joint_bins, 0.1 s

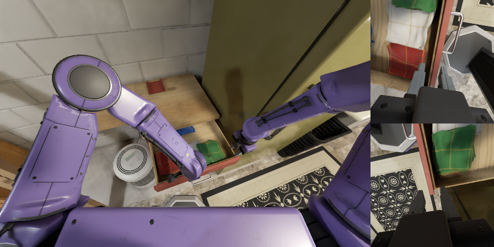R joints 148 10 0 132 -21 -19 -84, 375 -234 956, 2 1 -100, 95 31 3, 32. L joints 123 -9 52 124 -79 -51 66, 288 -4 918, 18 -1 -98, -94 -30 -17, 29. Torso joints 825. Base. Head 0 54. Camera 122 31 1533, 58 -2 -81, 0 -100 2

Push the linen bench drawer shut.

128 128 128 128 128 128 128 86 126 120 129 125 127 127 135 70 128 128 128 128 128 128
